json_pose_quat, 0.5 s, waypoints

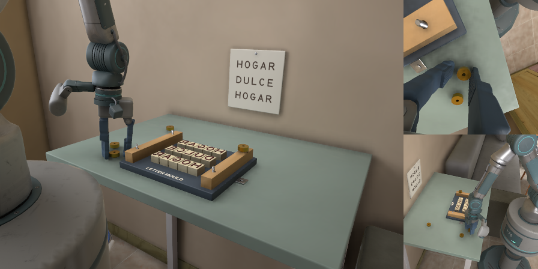R 399 -145 12, -1 8 -100, -1 100 8, 35. Base. Camera -348 -220 311, 92 -22 -32, -22 -97 2
{"arm": {"position": [0.399, -0.145, 0.012], "rotation": [0.002, 0.007, -0.999, -0.038], "gripper": 0.035}, "base": [0.000, 0.000, 0.000]}

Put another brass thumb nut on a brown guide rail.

{"arm": {"gripper": 0.014}}
